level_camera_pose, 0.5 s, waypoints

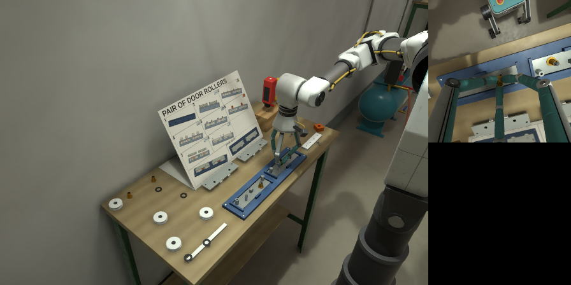R 229 743 888, 0 100 0, -100 0 -4, 7, tips 0 -9 199, 9 5 199, -9 5 199. Base. Camera 801, -1 60 80, 100 1 0
R557686472500600500400500496007t500500500i500500500m500500500 B500500500

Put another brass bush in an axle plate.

R557689472500600500400500496000t500506498i491494497m510493496
